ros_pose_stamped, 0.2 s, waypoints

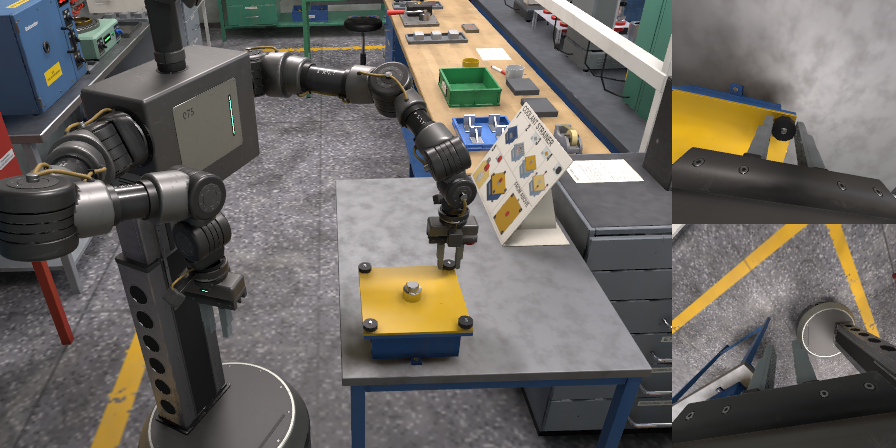R 379 -337 1072, 0 0 -100, -99 -16 0, 23. L 651 184 962, 0 0 -100, 88 48 0, 30. Base. Camera 969 -945 1814, -41 74 -54, 88 47 -3
right_pose: {position: {x: 0.3789, y: -0.3366, z: 1.0715}, orientation: {x: -0.760, y: 0.649, z: 0.001, w: 0.001}}
right_gripper: {position: 0.0232}
left_pose: {position: {x: 0.6514, y: 0.1838, z: 0.9623}, orientation: {x: 0.509, y: 0.861, z: -0.002, w: 0.001}}
left_gripper: {position: 0.0300}
base: {forward: 0.0000, left: 0.0000, turn_left: 0.000}

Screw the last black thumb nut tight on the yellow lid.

right_pose: {position: {x: 0.3790, y: -0.3365, z: 1.0719}, orientation: {x: -0.760, y: 0.649, z: 0.001, w: 0.002}}
left_pose: {position: {x: 0.6521, y: 0.1844, z: 0.9631}, orientation: {x: 0.727, y: 0.687, z: 0.002, w: 0.000}}
left_gripper: {position: 0.0205}
